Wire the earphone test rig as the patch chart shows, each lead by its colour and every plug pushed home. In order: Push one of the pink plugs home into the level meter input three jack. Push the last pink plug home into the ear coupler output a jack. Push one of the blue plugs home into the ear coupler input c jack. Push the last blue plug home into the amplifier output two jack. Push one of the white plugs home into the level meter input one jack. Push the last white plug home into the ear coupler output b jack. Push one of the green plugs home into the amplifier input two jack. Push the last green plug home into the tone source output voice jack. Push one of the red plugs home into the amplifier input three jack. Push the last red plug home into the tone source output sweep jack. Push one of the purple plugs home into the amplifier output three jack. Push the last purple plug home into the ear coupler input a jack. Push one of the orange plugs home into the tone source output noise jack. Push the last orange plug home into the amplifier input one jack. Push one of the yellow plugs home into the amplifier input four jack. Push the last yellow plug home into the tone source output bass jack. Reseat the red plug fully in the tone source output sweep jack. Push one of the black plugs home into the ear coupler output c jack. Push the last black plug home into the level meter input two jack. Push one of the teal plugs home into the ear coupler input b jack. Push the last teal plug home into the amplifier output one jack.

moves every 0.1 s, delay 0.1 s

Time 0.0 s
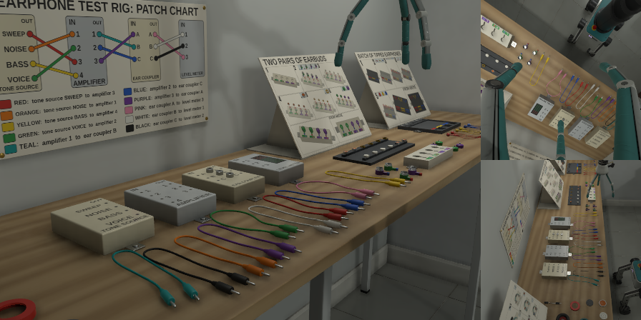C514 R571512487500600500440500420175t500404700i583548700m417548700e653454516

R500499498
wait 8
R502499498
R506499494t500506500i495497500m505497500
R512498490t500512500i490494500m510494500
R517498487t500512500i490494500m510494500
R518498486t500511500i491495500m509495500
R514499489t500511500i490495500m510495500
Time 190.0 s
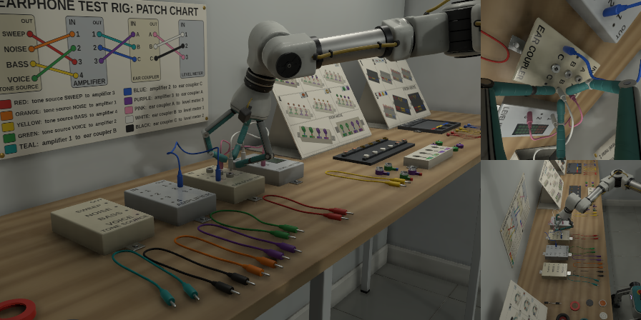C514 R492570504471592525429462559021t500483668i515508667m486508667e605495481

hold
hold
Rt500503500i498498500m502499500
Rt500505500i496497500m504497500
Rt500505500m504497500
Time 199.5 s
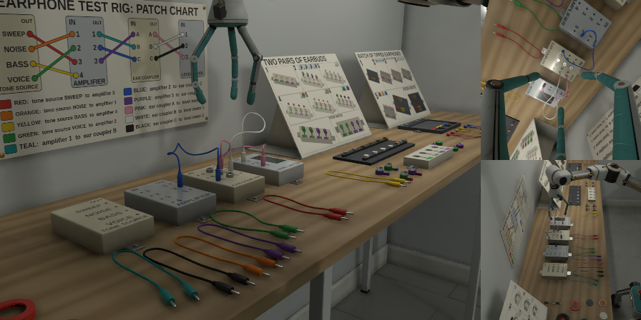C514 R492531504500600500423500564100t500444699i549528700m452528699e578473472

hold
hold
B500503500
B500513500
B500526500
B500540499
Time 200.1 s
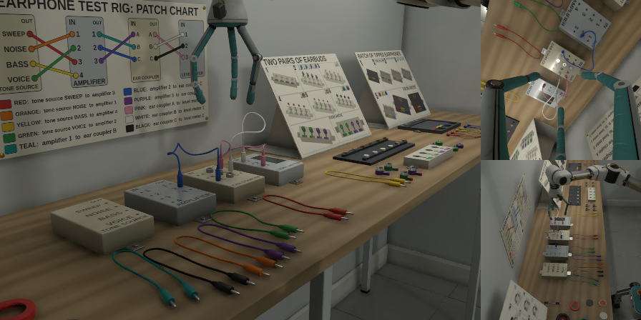C514 R492531504500600499423500564100t500444699i549528700m452528699e577473470

B500552499
B500560500
B500564500
B500564500
B500561499
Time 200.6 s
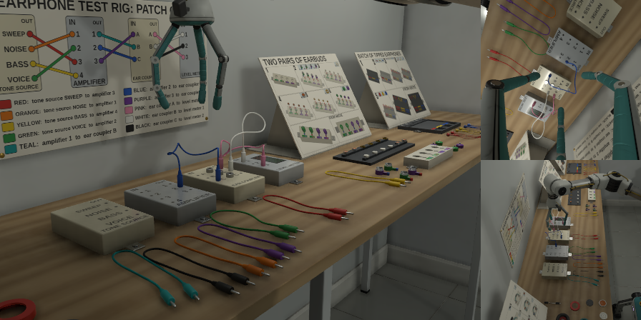C514 R474530481500600500423500564100t500444699i549528700m452528699e559473449

B500555499
B500546500
B500535500
B500521500
hold
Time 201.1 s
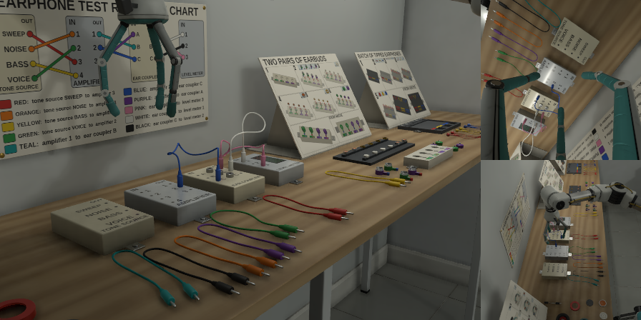C514 R457530461500600500423500564100t500444699i549528700m452528699e544473429

hold
hold
hold
hold
hold
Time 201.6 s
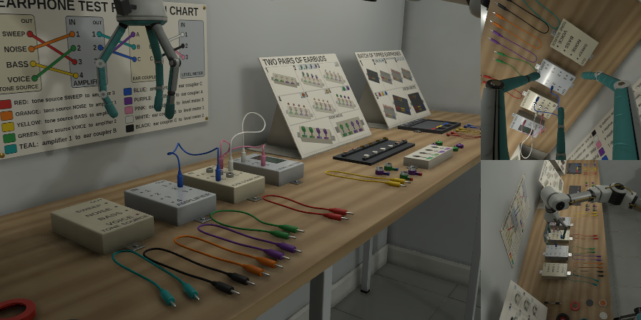C514 R457531461500600499423500564100t500444699i549528700m452528699e543473428

R504497494t500504500i497499500m503498500 B500500500
R513497494500499499500t500510500i492496500m508495500
R528497492498498498500t500512500i490495500m511494500
R541496490497497496500t500512492i490494496m510494494
R554495486496496495500t500512480i490494484m510494482
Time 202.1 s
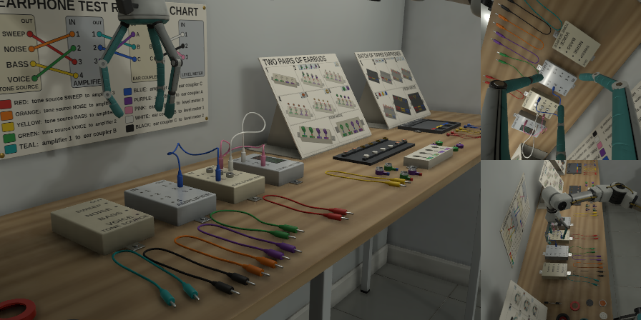C514 R460530460501600499423501563082t500453699i542524700m459524699e546473429

R563494483496495494500t500512470i490494474m510494471e550501513
R569494482496495494500t500511478i490495474m509495476e557499511
R570496481496495493500t500511489i491495484m509495487e556497508
R567502482496495493500t500510498i491495494m509495497e553495505
R561512483496496494500t500505500i495497499m505497500e550501504
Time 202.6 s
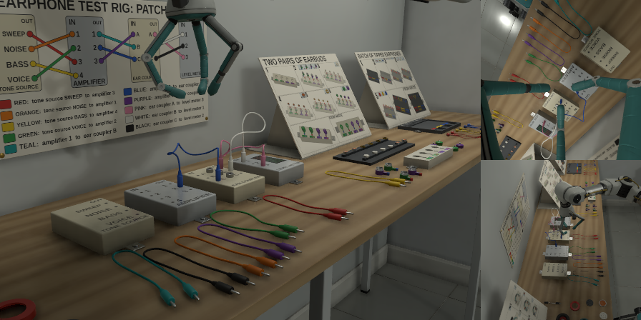C514 R484529454508600495419509558041t500474668i524514669m476514668e567473434

R551525486496496495500t500505500i496497500m504497500
R543537487496497496500t500502499i498499499m502499499
R535549489497497496500t500508496i491495495m509495495
R529557491497498496500t500501499i499499499m502499499
R527561491498498497500t500505498i494496498m506496498
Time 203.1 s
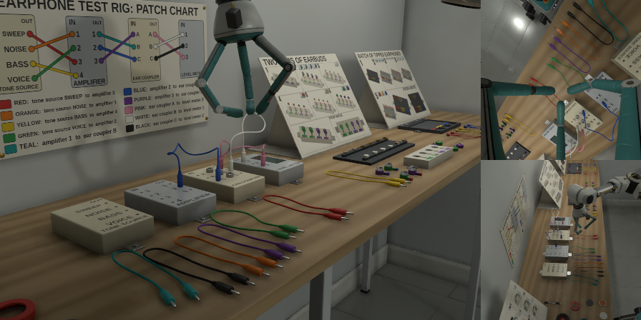C514 R505539449514599491417517554022t500483666i515509666m485509666e584477435

R526561492498498497500t500497503i503501503m497502503e520524501
R524557493t500498502i502501502e518521500
R520550494499499498500e516515499
R516539494499499499500e512512499
R512527495e509509499
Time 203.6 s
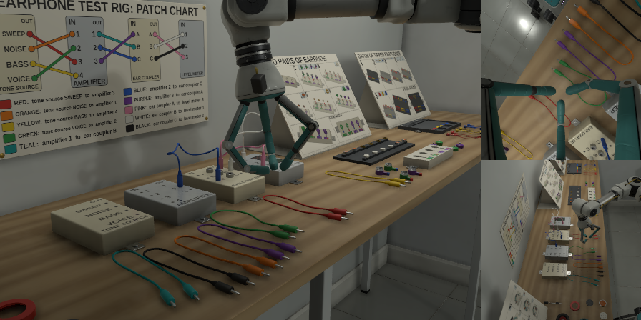C514 R516564446519598489417522551022t500483667i515508667m485509668e593486436

R507515496e504508500
R503507498e503506500
Re501502500
hold
hold
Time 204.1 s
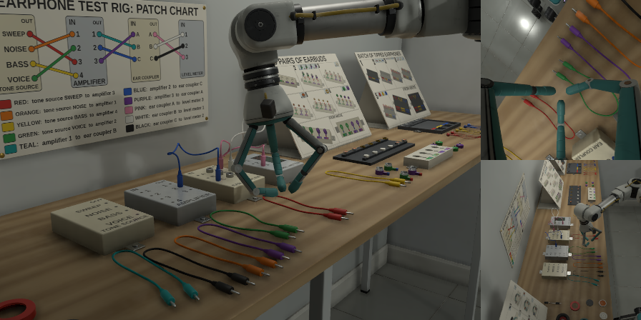C514 R518570445519598489416522550022t500483667i515508667m485509668e594488435

hold
R501502497
R502505495500502500500
R503512492500504500500
R504517489500506500500
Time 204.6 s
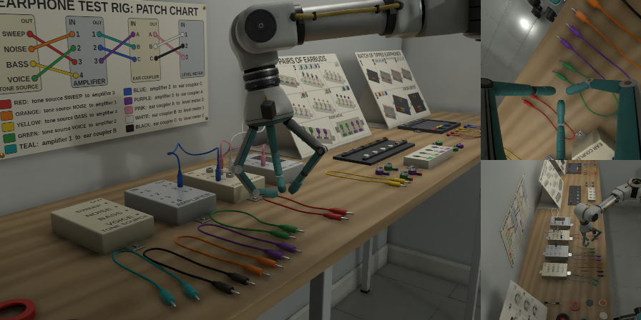C514 R518571445519598489417522551022t500483667i515508667m485509668e594488435

R505523487500507500500
R506526486500507499500
R505525488500506500500
R504522490500504500500
R502517493500503500500
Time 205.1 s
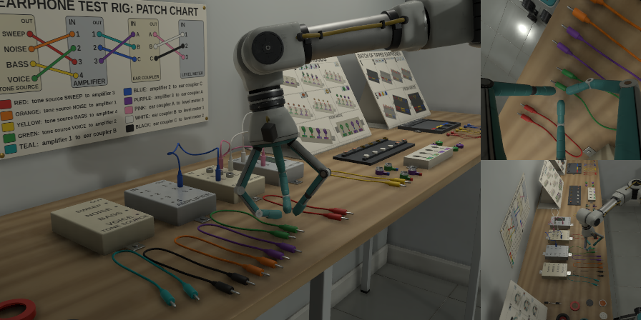C514 R520580440519597487422523558022t500483667i515508667m485509668e596492435

R501513496
R501509497
R500506498
hold
hold
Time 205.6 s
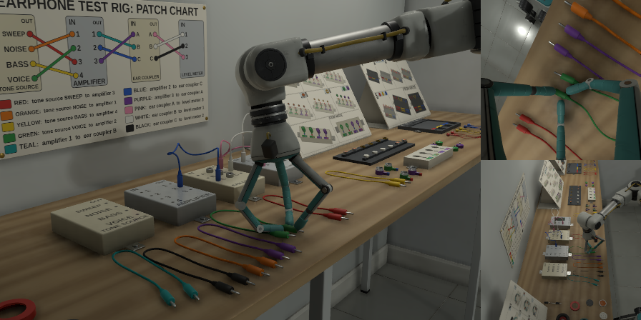C514 R520584439518597486423523559022t500483666i515508667m485509668e596493435

Rt500500502
Rt500500502i500501501
hold
Rt500500502
Rt500499502i499499501m501499500
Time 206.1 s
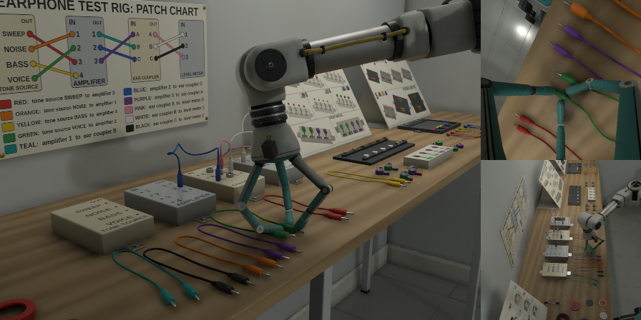C514 R520584439518597486423523559022t500482667i515509667m485509667e596493435

Rt500499501i496498500m504498500
hold
Ri496498500m504498500
R501503499i496498500m504498500
Ri500500501m504498500
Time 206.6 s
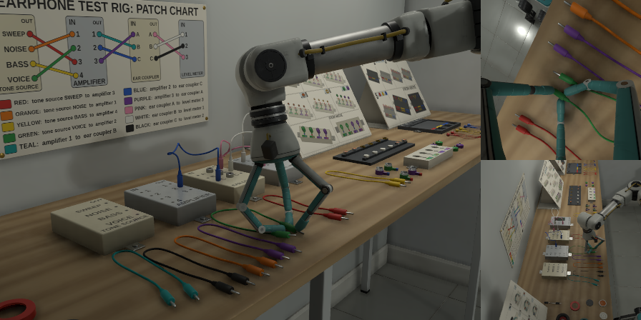C514 R520585439518597486423523559018t500480667i512507667m489506667e596493435

Rt500503499i498499499m502499499
Rt500505498i495497498m504498498
Rt500506498i494497497m505497497
Rt500506498i494497497m505497497
Rt500506498i493497497m506497497
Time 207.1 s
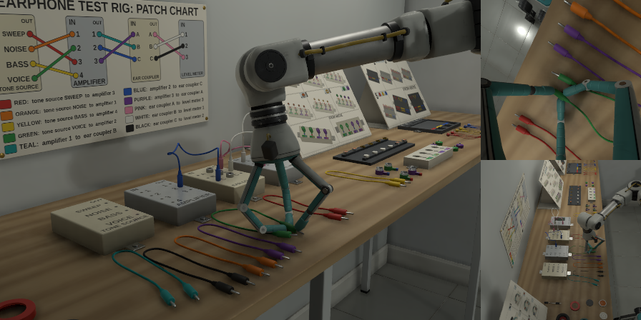C514 R520585439518597486423523559014t500481666i510505666m491505667e596493435

Rt500507497i493496496m507496496
hold
Rt500507498i492495496m508496496
Rt500508497i491495495m509495495
hold
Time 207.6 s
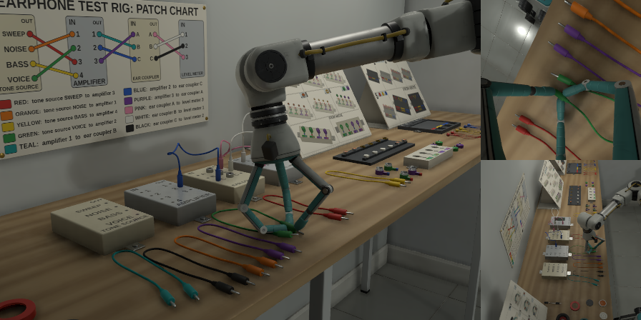C514 R520585439518597486423523559013t500482665i510505666m491505666e596493435

hold
R500500499t500508498i490495494m510495494
R500497499i489494494m511494494
R500492499500501500500t500509497m511494493
R500486499500502500500i488493494
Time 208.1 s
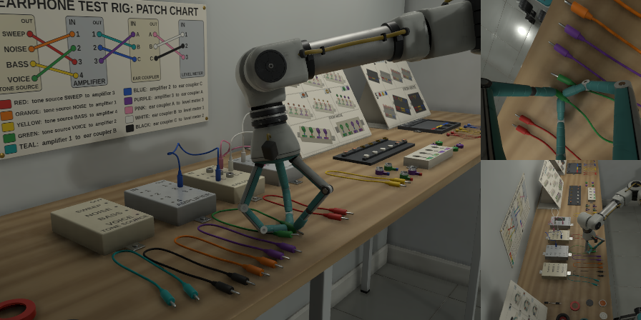C514 R520584439518597486423523559011t500484664i509505666m492505666e596493435

R499477498501505500500t500509496m512494493
R499468497501509501500
R498461495502514501500e508487498
R497457494502518500500
R496453494502522500500
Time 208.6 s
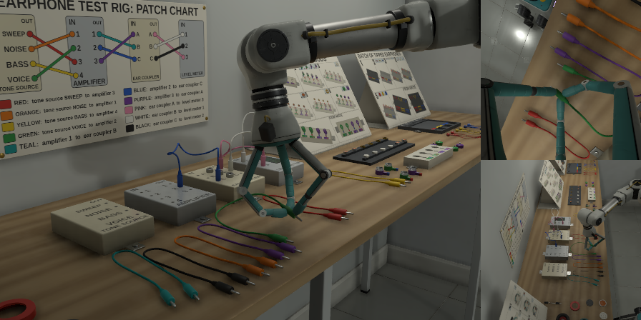C514 R520575438516598486429521567010t500484665i509505665m492504666e598489435

R496451493502524500500
R496450493502525500500
R496450492503525500500
R496450492503525500500
R496451492503525500500
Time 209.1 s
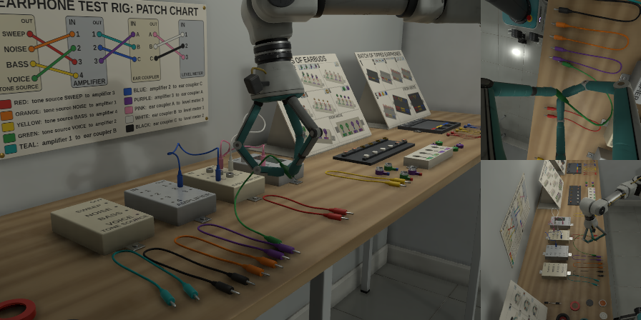C514 R518556436511598485455519587010t500484665i509505665m492504666e601484434

R496450492502525500500
R496450493502525500500
R496450493502525501500e503483496
R496450492503525501500e501482497
R496450492503525501500e502481496
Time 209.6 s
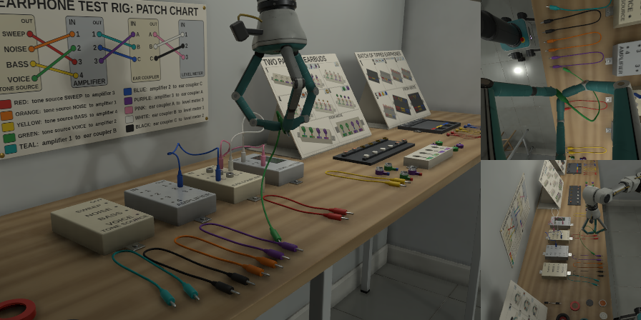C514 R516537434505599485487515598010t500484665i509505665m492504666e602478433

R496450492503525500500
R496451492502525500500
R495451492502525500500
R496453492502524500500
R496456492502522500500
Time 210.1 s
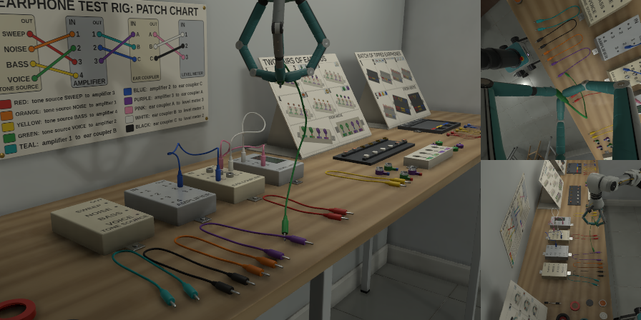C514 R514520432500599488517512598010t500484665i509505665m492504666e602472432

R497461493502519500500
R497467494502517500500
R498472495502514500500
R498477495501511500500
R498482496501508500500
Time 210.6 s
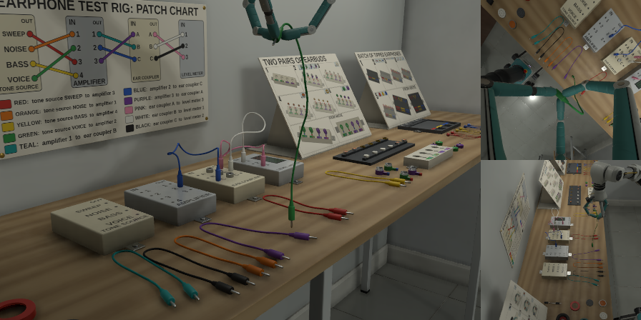C514 R512505430497600491542509590010t500484665i509505665m492504666e599466431

R499487497501506500500
hold
R500495498
hold
hold
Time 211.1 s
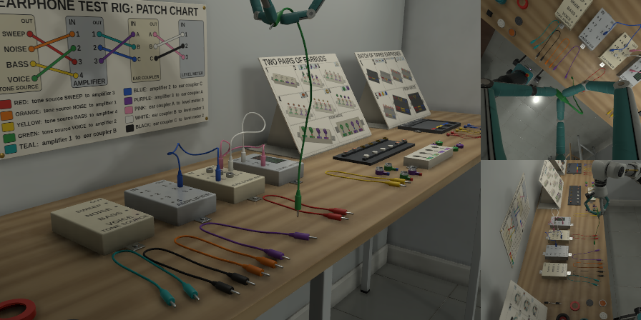C514 R512501429496600492550509586010t500484665i509505665m492504666e598464430

hold
hold
hold
hold
hold
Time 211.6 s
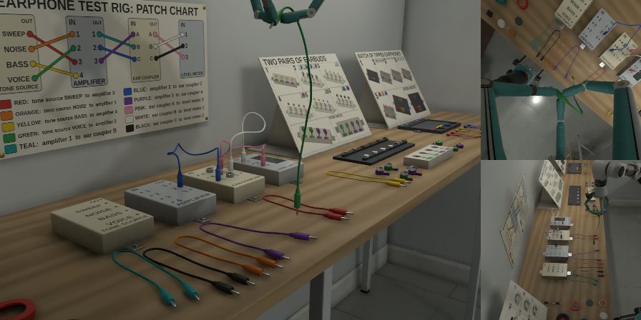C514 R512501429496600492550509586010t500484665i509505665m492504666e598464430

hold
hold
hold
R499502500
R497505501501500500500
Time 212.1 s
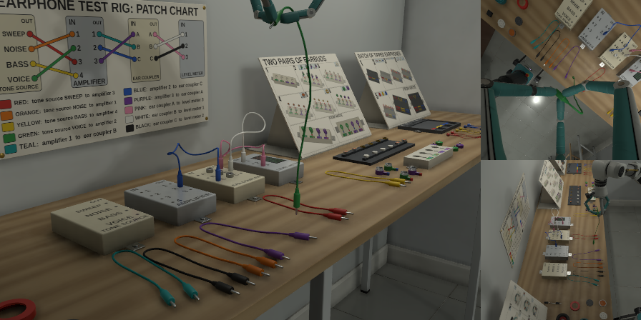C514 R512501429496600492549509586010t500484665i509505665m492504666e598464430

R494513503502500499500e499502501
R492521504504500498500
R490530504507500496500
R489537504509500495500
R487542505511500494500
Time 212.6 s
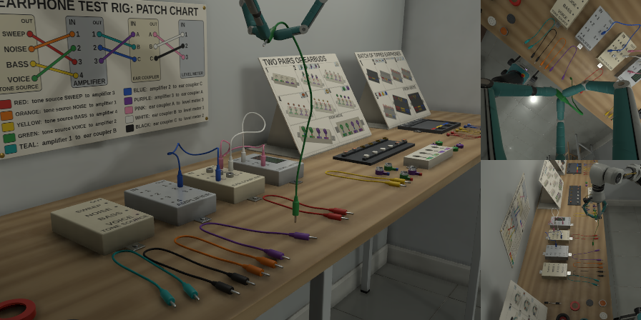C514 R509508432499600497550503587010t500484665i509505665m492504666e597465431

R484545507513500494500
R478547510514500493500
R472548513515500492500e464506506
R465549516516500492500e455505505
R461549519517500492500e449507504
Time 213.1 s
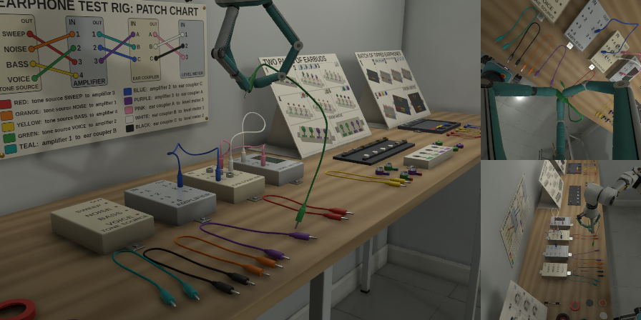C514 R502526437509599514549484585010t500484665i509505665m492504666e588468433

R459549521517500492500e444509502
R457548522516500492500e440512499
R455545523516500492500e437514496
R452541525515500493500e437516493
R448534526514499494500e435517489
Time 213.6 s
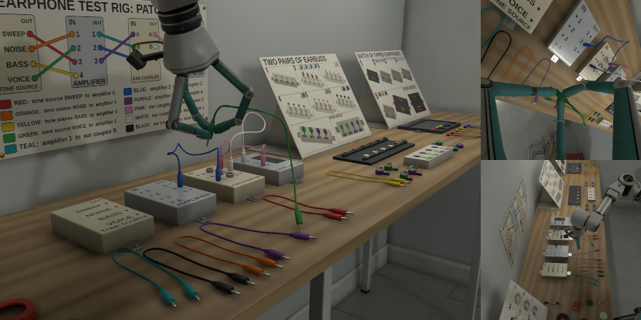C514 R486545448521592534546460579010t500484665i509505666m492504666e565470433

R447530527512499495500e435518485
R447527528511499495500e435519481
R450527527510500496500
R459527524508500497500
R469527521507499498500
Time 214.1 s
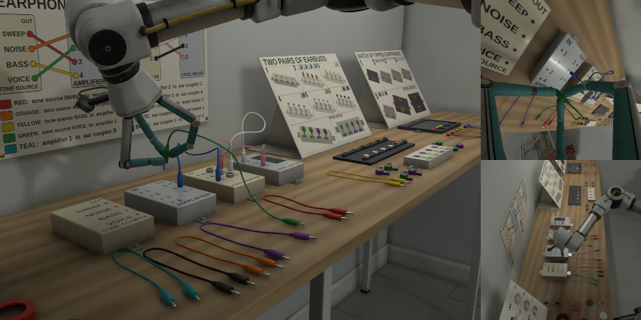C514 R466557459528584547542446572010t500484665i509505666m492504666e539477427

R482526516
R492523510
R498517505
R500511502501500500500
hold
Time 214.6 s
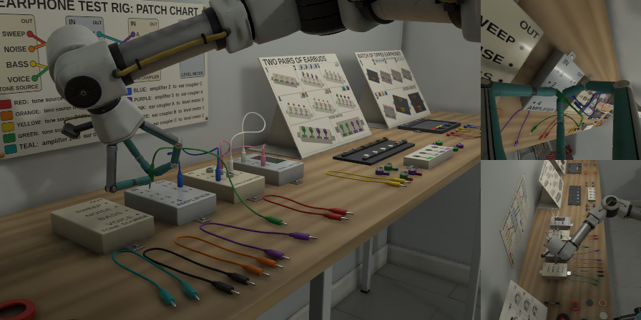C514 R460567465529581551541442570010t500484665i509505666m492504666e529485423

hold
hold
hold
hold
hold
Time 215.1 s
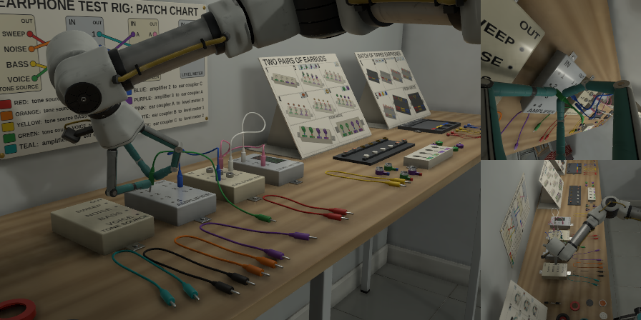C514 R460568465529581551541441570010t500484665i509505666m492504666e529486423

hold
hold
hold
hold
hold
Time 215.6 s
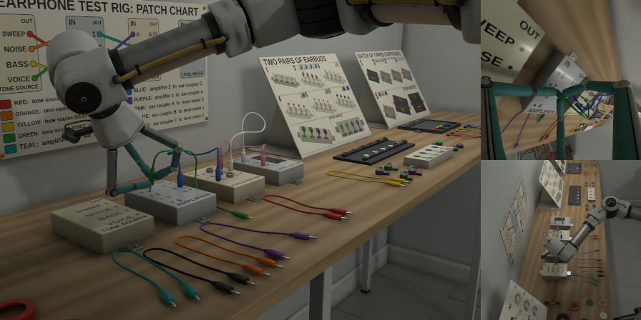C514 R460568465529581551541441570010t500484665i509505666m492504666e529486423

hold
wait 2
R501500500
R502501501
R503504502501500499500
R503505503
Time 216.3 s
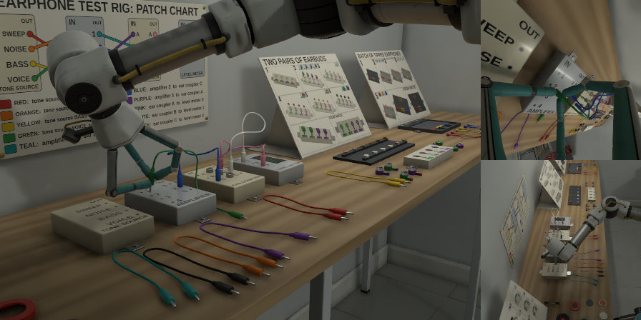C514 R460568466529581551541441570010t500484665i509505666m492504666e529486423

R502506501
R500506499
R499505496
R498504494e494502497
R498504493
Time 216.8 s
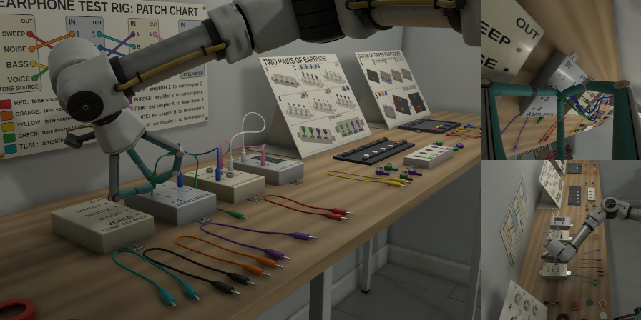C514 R461570466530580552540440569010t500485665i509505666m492504666e528487423

R497505493
R498507494
R499506497
R500507498i489494494m509493496
R500507498
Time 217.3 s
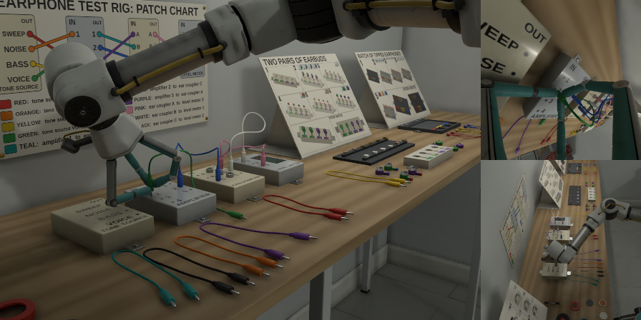C514 R460572465530580552541440569007t500487664i508504665m493505665e527487422

hold
hold
Rt500505498m510494494
hold
hold
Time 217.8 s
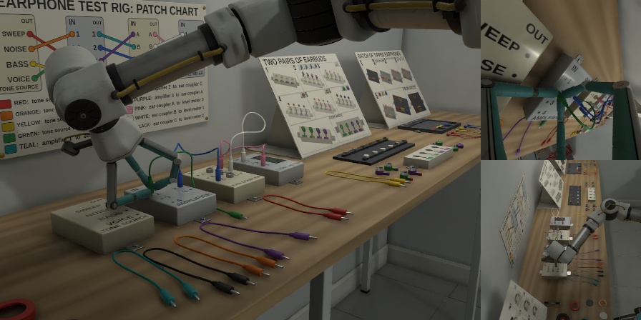C514 R460573465530580552541440569007t500488663i507505664m493504665e527488422

hold
R501501498
hold
R502500497
R503500497
hold
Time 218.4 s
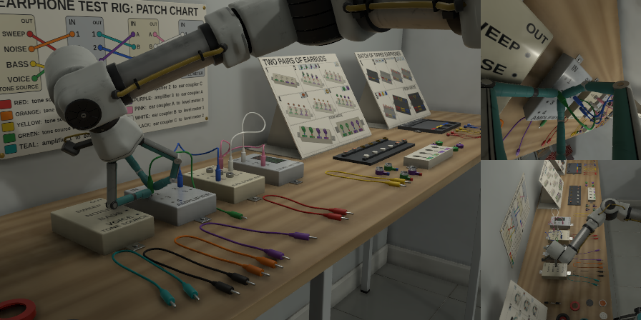C514 R460573465530580551541441569007t500487664i507505664m493504665e527488422

R503501497
hold
hold
hold
R501501497
R500501498
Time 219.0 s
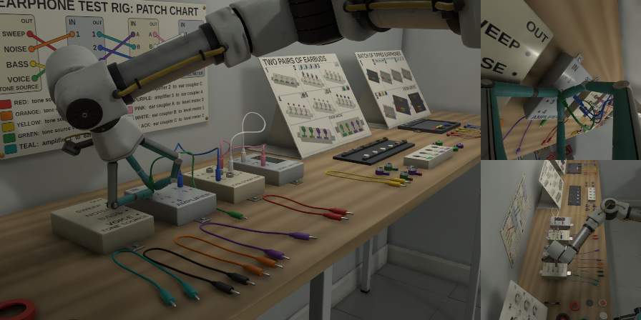C514 R460573465530580551541441569007t500487664i507505665m493504665e527488423

R500502498
R499503499501499500500
R499504499
hold
hold
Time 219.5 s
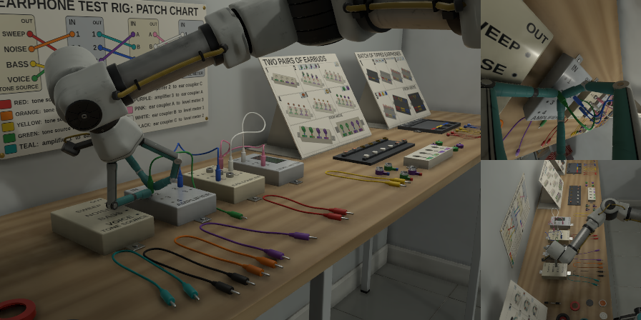C514 R460573465529580552540440569007t500488663i507505664m493504665e527488422

R500499499500500500500
hold
Rt500504499i489494494m511494494
hold
R500499499
hold
